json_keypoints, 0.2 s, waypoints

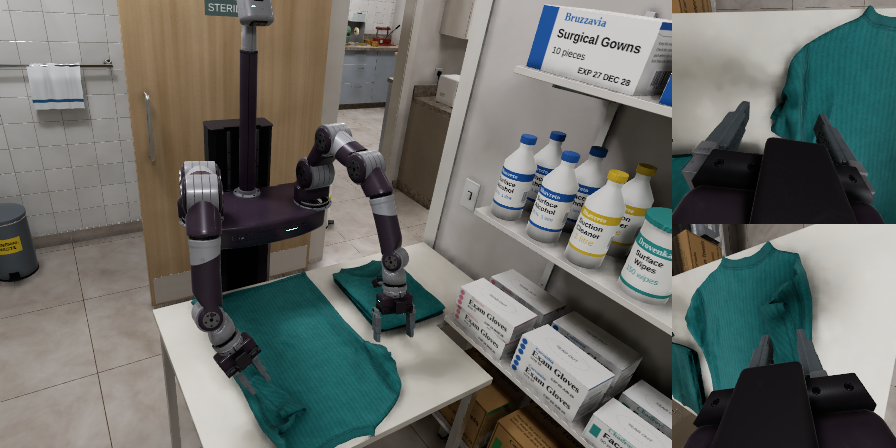R 542 -195 909, 33 43 -84, 16 -90 -40, 36. L 542 221 910, 33 -7 -94, -22 -98 0, 94. Base. Camera 1285 -513 1815, -73 48 -48, 50 86 10
{"right": {"points": [503.0, -246.9, 1010.4, 537.5, -170.2, 920.4, 546.6, -220.5, 898.3]}, "left": {"points": [502.6, 230.3, 1022.7, 529.8, 165.8, 909.8, 554.4, 277.0, 909.7]}, "base": [0.0, 0.0, 0.000]}

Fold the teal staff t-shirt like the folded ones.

{"right": {"points": [505.3, -242.7, 986.9, 542.5, -162.1, 901.5, 551.6, -211.3, 877.2]}, "left": {"points": [502.0, 230.4, 1022.9, 529.5, 166.0, 910.1, 553.7, 277.2, 909.9]}, "base": [0.1, 0.0, 0.000]}
